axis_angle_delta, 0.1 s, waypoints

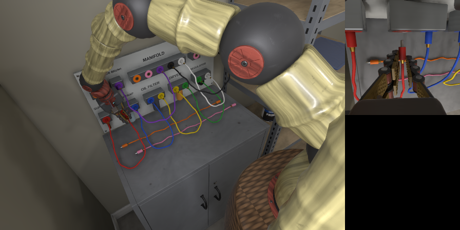R 697 334 149, 19 -23 -95, 16 -95 27, 13. Base. Camera -45 309 781, 71 -19 -68, -36 -93 -11

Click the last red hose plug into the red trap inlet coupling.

position: 1.8 0.4 0.0; gripper: 0.0
base: 0.0 0.0 0.0
